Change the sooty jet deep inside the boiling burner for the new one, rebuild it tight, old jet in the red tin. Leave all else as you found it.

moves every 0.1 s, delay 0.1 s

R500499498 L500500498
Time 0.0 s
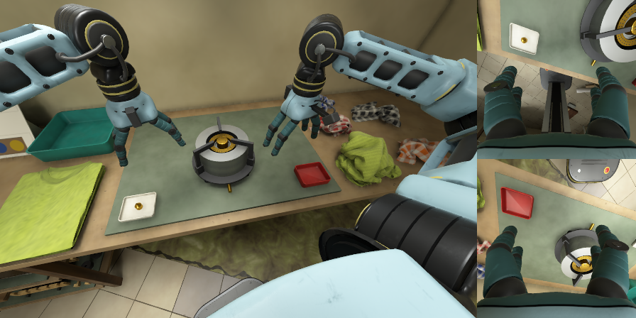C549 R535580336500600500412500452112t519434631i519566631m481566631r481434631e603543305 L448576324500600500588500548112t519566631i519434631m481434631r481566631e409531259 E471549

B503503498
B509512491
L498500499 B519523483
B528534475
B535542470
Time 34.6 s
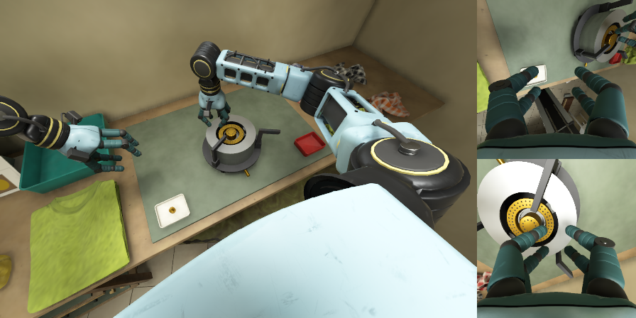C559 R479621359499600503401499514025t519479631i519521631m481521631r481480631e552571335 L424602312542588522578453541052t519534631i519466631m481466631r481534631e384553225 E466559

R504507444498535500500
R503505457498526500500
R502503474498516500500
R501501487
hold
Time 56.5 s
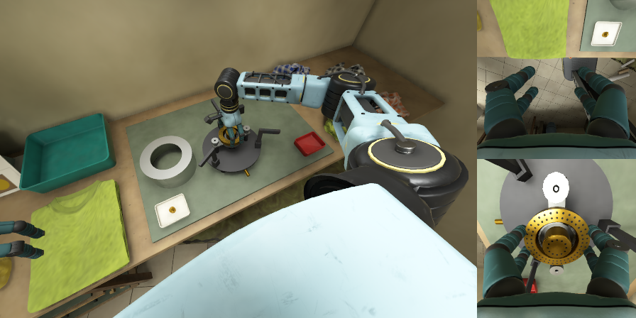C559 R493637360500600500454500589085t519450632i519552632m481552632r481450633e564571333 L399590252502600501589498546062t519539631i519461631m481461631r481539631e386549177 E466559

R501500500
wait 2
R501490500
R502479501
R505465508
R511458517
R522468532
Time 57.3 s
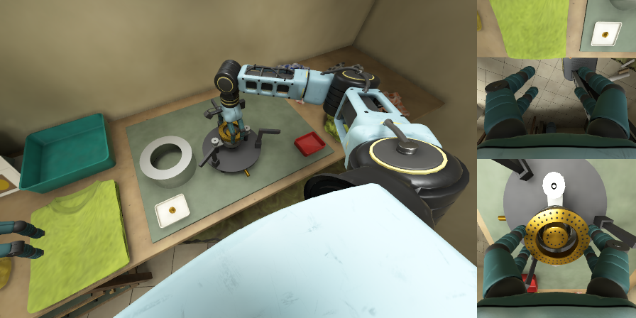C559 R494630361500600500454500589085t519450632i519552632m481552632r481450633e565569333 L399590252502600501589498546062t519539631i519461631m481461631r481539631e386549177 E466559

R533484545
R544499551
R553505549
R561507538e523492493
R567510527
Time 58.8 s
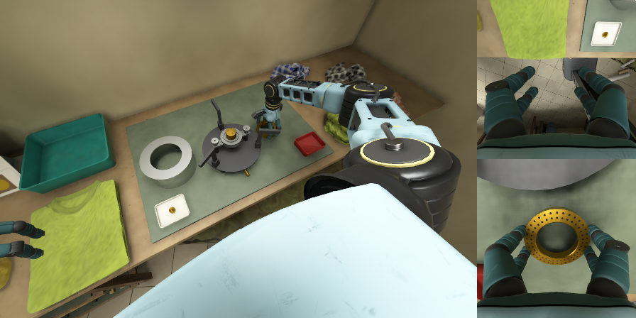C559 R534660387500600500454500589085t519450632i519552632m481552632r481450633e574574328 L399590252502600501589498546062t519539631i519461631m481461631r481539631e386549177 E466559

Rt500508501i500486501m500486501r500513501
Rt500499500i500501500m500501500r500499500
Rt500497500i500503500m500503500r500497500
Rt500496501i500505501m500505501r500496501
Rt500492500i500506500m500506500r500493500
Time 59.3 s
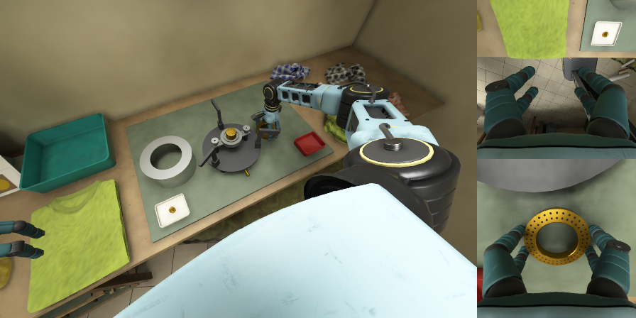C559 R534661387500600500454500589092t519447632i519555632m481555632r481446632e573575329 L399590252502600501589498546062t519539631i519461631m481461631r481539631e386549177 E466559

Ri500505499m500505499r500495499
Rt499496499i500502499m500502499
Rr500498499
Ri500500499m500500499
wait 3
R501485499
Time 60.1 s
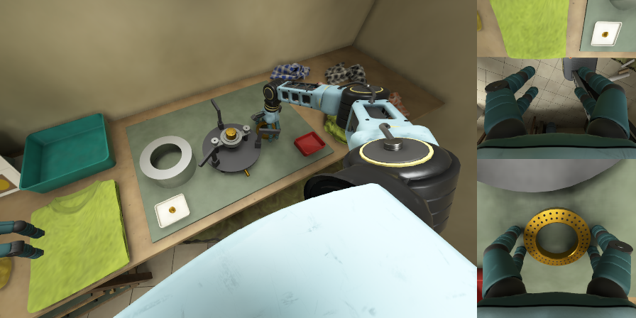C559 R534661387500600500454500589104t518440631i519560631m481560631r481440632e573575329 L399590252502600501589498546062t519539631i519461631m481461631r481539631e386549177 E466559

R500469499
R500450499500501500500e515478501
R497439499500504499500t500505500i500494500m500494500r500505500e514475501
R485437496501517497500t500512500i500488500m500488500r500511500
R471442494502532493500t500511500i500488500m500488500
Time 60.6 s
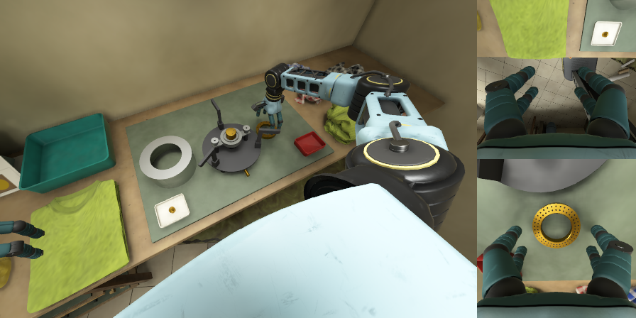C559 R533645387500600501456499590097t518443631i519557631m481557631r481443632e578569329 L399590252502600501589498546062t519539631i519461631m481461631r481539631e386549177 E466559

R458456490501547490500t500511500i500488500m500488500r500510500
R452468486500557488500t500511500i500488500m500488500r500510500
R455477476499562487500t500511500i500488500m500488500r500510500
R464480467497564486500t500511500i500488500m500488500r500510500
R475484456495564487500t500511500i500488500m500488500r500510500e477502506
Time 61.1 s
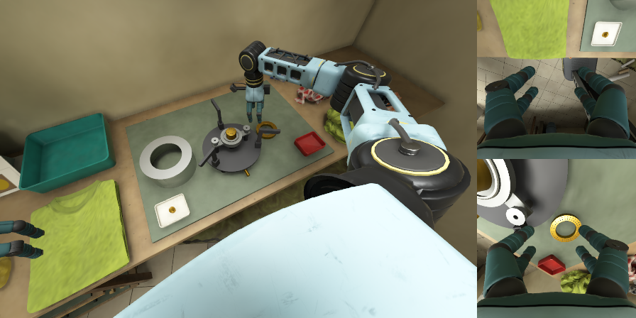C559 R517629381515599496526500597061t518461631i519539631m481539631r481458632e568567333 L399590252502600501589498546062t519539631i519461631m481461631r481539631e386549177 E466559

R484490452493561489500t500512500i500488500m500488500r500511500e488502503
R491502460493546492500t500505500i500495500m500495500r500512500e495505500
R495514474495530495500t500505500i500495500m500495500r500506500
R498515487r500506500
Rt500506498i500492498m500492498r500507498
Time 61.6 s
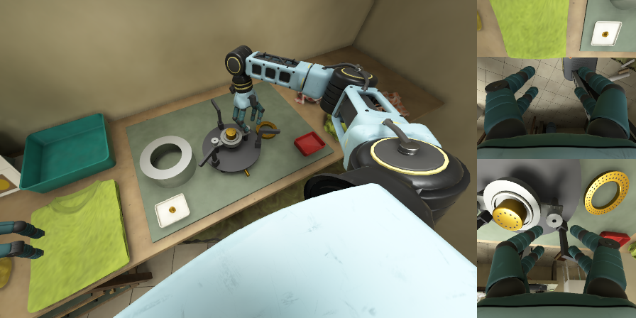C559 R511629365518595476582499558037t518474632i519527631m481527631r481472632e563569334 L399590252502600501589498546062t519539631i519461631m481461631r481539631e386549177 E466559

R501503498499502500500t500501500i500499500m500498500r500503500
Rr500501500
hold
Ri500501500m500501500
R500502499
R500507499
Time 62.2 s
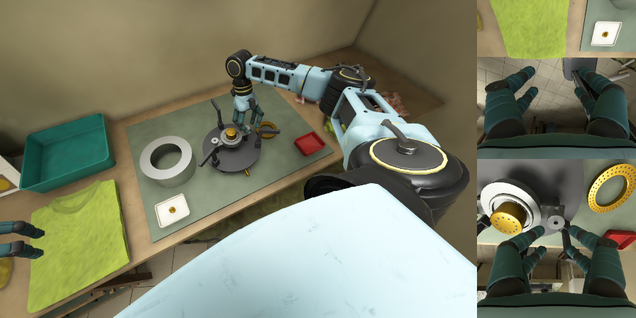C559 R511630365518595474584499555033t518475631i519525631m481524631r481475631e563570334 L399590252502600501589498546062t519539631i519461631m481461631r481539631e386549177 E466559

R501511498
R501514498
R501512499
R501508499
hold
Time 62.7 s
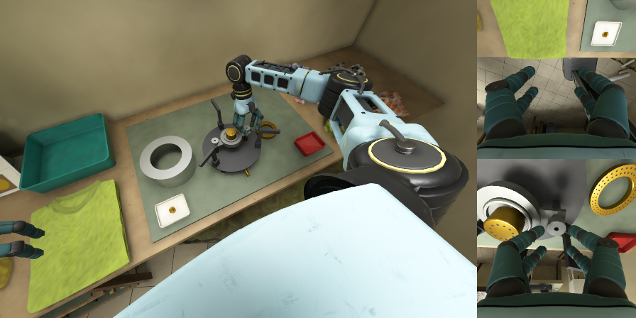C559 R511635364518595474584499555033t518475631i519525631m481525631r481475631e562571334 L399590252502600501589498546062t519539631i519461631m481461631r481539631e386549177 E466559

hold
Rt500506500i500494500m500494500r500506500
Ri500490500m500490500
Rt500506499i500495500m500495500r500506499
Rt500501500i500501500m500495500r500506500
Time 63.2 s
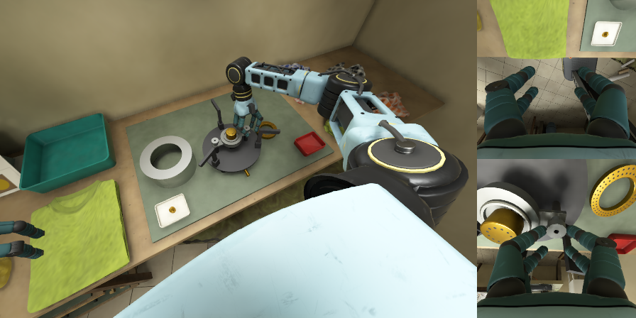C559 R511636364518595474584499555026t518479632i519521631m481520631r481479631e562572334 L399590252502600501589498546062t519539631i519461631m481461631r481539631e386549177 E466559

R500500499t500508498i500489497m500491497r500510497
Rt500521492i500470486m500473487r500527487
Rt500531483i500456471m500462473r500538473
Rt500531482i500455469m500469476
Rt500527485i500459474m500475482r500525482
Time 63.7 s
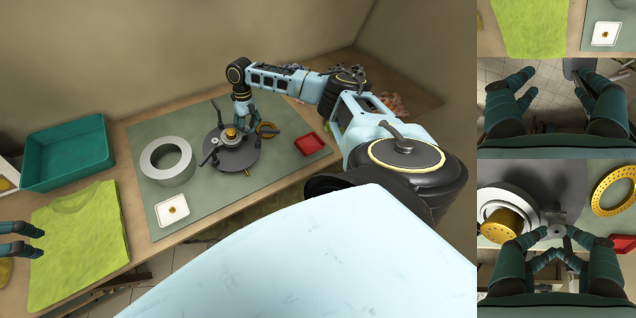C559 R511636364518595474583499555021t518482631i519519631m481505626r481495626e562572334 L399590252502600501589498546062t519539631i519461631m481461631r481539631e386549177 E466559

Rt500525487i500461476m500477484r500523484
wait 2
R502499500500494501500t500525488m500478485
R502499501499487502500
R503499502499476502500
R504499503499466503500
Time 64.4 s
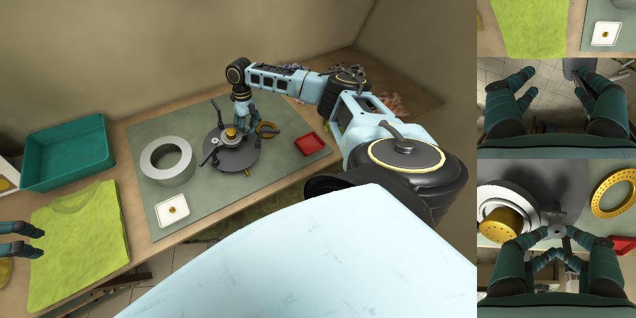C559 R511636364519595475580500560020t518483630i519519631m481505626r481495626e562572334 L399590252502600501589498546062t519539631i519461631m481461631r481539631e386549177 E466559

R504499505498450503500
R504499507497437504500
R503499508497428504500e504492501
R502499509497425505500t500522489i500465480m500481487r500520487e510491500
R499500509497424505500t500518493i500472487m500487493r500513493e513491499
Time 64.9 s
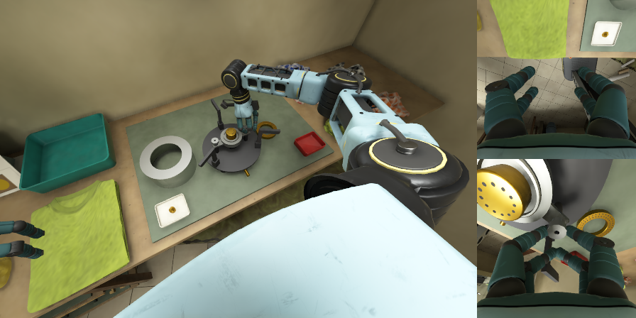C559 R512636367528596490521505598020t518482631i519519631m481505626r481495626e562570334 L399590252502600501589498546062t519539631i519461631m481461631r481539631e386549177 E466559

R497500508497423505500t500514495i500476490m500492496r500509496e516492498
R495499507497423504500t500513495i500480492m500494497r500506497e517492497
R494500505497423504500t500512496i500482493m500496498r500504498e519491496
R493500504497423504500t500510497i500485495m500498499r500502499
R492500502497423504500t500509497i500486496m500499500r500501500
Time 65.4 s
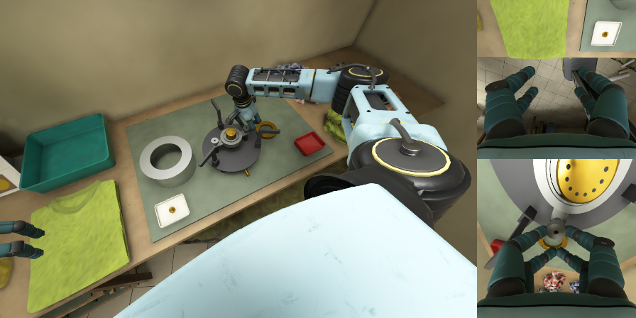C559 R511636371518597514421506562021t519481631i519519630m481506627r481494627e569567333 L399590252502600501589498546062t519539631i519461631m481461631r481539631e386549177 E466559

R491499499497423504500i500487496m500499500
R491499498497424504500m500499500r500500499
R492499496497424504500t500508498i500488496m500501500r500500499
R493499495498431504500t500506498i500491497r500499500
R498499497499472502500t500502499i500497499m500500499r500501500
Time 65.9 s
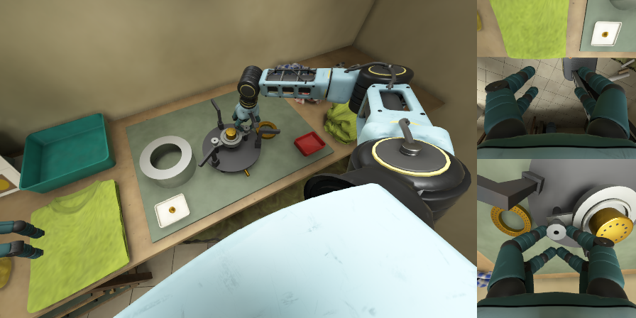C559 R506636372493598516410501457022t519481631i519519631m481507627r481492627e577564330 L399590252502600501589498546062t519539631i519461631m481461631r481539631e386549177 E466559

R503499500501519499500t500499500i500501500m500501500r500499501e496499502
R507499502502556497500t500497500i500503500m500503500r500497500
R508499502503571496500t500495500i500504500m500505501r500495501
R509499501503575495500t500495500i500505500m500511502r500489502
R509499499503576495500t500498500i500503500m500512503r500489503
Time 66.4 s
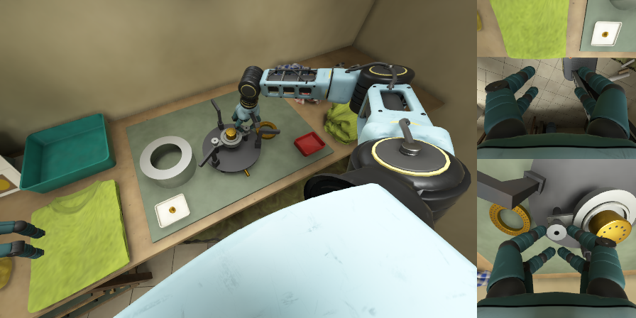C559 R507636372497598517403502474029t519477631i519523631m481510627r481490628e576565330 L399590252502600501589498546062t519539631i519461631m481461631r481539631e386549177 E466559

R509499497503577495500t500501500i500499500m500510503r500490502e477506508
R509499495504577495500i500499500m500506502e478505507
R508499493504576495500t500501500m500504501r500496501e478506506
R506499491503576495500e479507505
R504499491503576495500
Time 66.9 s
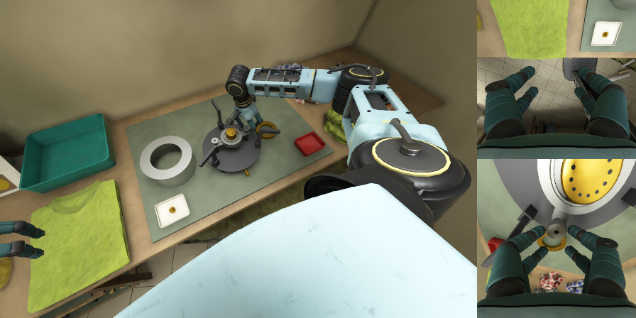C559 R511636371522597510434507574032t519476631i519524631m481522631r481478630e568567333 L399590252502600501589498546062t519539631i519461631m481461631r481539631e386549177 E466559

R502499490503576495500
R500499490503576495500
R498499490503576495500
R497499491503576495500e497504499
R495499492503572496500t500505500i500495500m500495500r500505500
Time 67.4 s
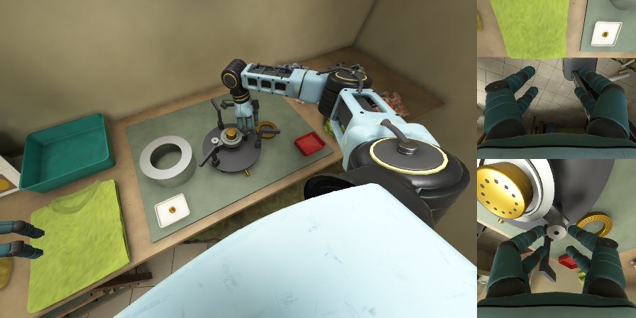C559 R512636367526595485537504593032t519476631i519524631m481523631r481477631e562571334 L399590252502600501589498546062t519539631i519461631m481461631r481539631e386549177 E466559

R497499494503552497500
Rt500505500i500495500r500505500
Rt500505499i500492498m500493498r500508498
R500500499500502500500t500517493i500474488m500476489r500524489
Rt500526487i500462478m500465479r500535479
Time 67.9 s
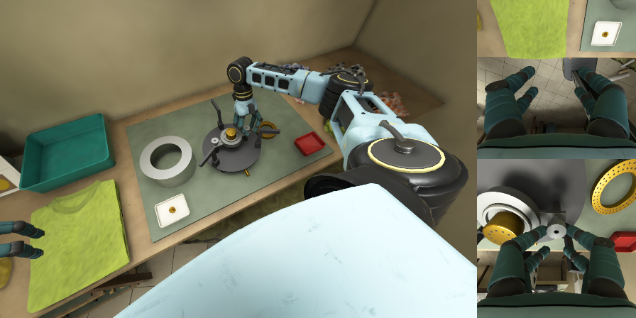C559 R510636364515595474587500549025t519480631i519521631m481518631r481483631e563571333 L399590252502600501589498546062t519539631i519461631m481461631r481539631e386549177 E466559

R501499500500496500500t500523489i500466481m500475485r500525485
R503499502499476501500t500518492i500470485m500486492r500514492
R505499504498452503500t500516493i500473487m500489494r500511494
R506499506498434504500t500515494i500475489m500491496r500509495
R505499508497426505500t500514495i500477490m500492496r500508496
